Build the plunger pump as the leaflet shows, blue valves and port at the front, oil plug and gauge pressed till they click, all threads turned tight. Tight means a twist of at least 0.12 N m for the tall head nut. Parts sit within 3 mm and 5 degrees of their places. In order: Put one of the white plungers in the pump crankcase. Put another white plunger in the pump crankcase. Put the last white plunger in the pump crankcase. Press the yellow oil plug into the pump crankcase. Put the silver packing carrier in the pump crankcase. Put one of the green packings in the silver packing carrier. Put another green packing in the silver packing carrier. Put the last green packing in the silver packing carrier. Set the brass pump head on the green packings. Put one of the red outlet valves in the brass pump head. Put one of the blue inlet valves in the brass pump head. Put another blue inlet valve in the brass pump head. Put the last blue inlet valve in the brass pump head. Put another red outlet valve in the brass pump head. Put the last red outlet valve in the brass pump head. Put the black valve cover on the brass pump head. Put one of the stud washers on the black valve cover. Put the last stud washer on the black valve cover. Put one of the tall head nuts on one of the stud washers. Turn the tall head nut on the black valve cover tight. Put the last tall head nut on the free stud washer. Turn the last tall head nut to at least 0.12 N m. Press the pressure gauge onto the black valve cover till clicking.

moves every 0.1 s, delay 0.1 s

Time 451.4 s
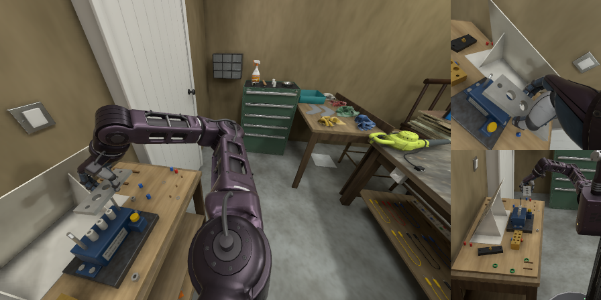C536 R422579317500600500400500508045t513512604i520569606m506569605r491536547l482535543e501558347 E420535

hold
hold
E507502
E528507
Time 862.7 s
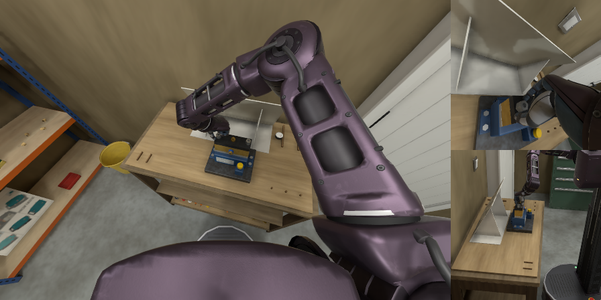C558 R494617342500600501581499559016t512519604i513560605m505536562r492534555l482533550e527534312 E500557

R507474502500497500500
R515474505500494500500t500494500i500506500
R526471508501491501500e529471493
R534468511501488501500e538469490
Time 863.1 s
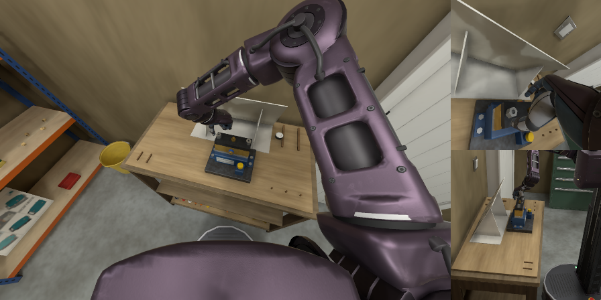C558 R497609343500600501578500562033t513508604i513571605m505537562r492534555l482533550e532527311 E500557

R539465513501487501500e546470487
R541466514501486501500e550476484
R543469515502486501500
R545474516501486501500
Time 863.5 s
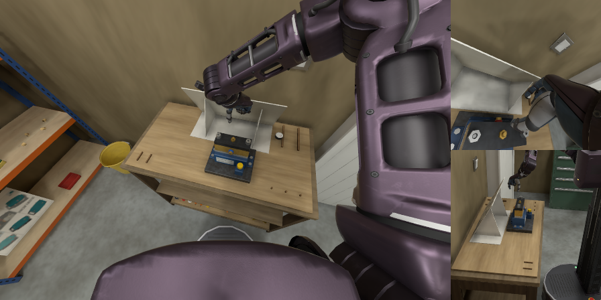C558 R512595349498600502566500575034t513508605i513571605m505537562r492534555l482533550e550515305 E500557

R549480518501486502500e560503482
R551487518501486502500e563516482
R552493519501486502500e561526481
R552497519501486501500e555533481
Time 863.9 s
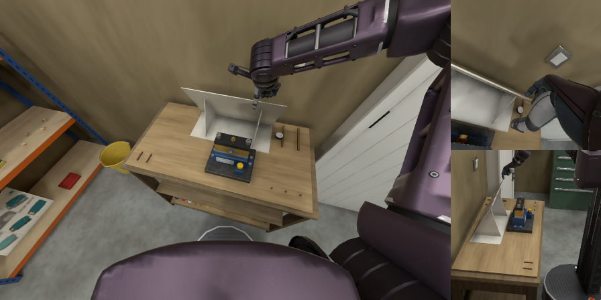C558 R534586358494600503547500588034t513508605i513571605m505537562r492534555l482533550e580519296 E500557

R552499519501486501500e547533480
R553500519501486501500
R551506519501486501500
R547513518502485501500
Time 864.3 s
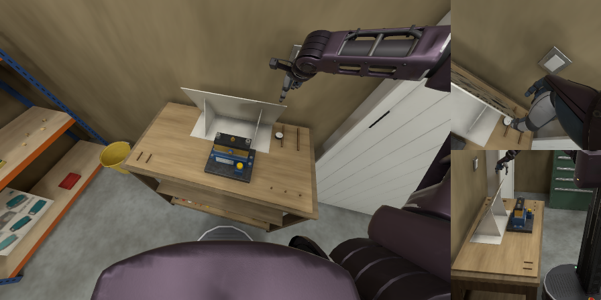C558 R556586366491600502528500596034t513508605i513571605m505537562r492534555l482533550e595530289 E500557

R538524514501485502500
R527533510501485502500
R515541505501486501500e504522502
R506544502501487501500
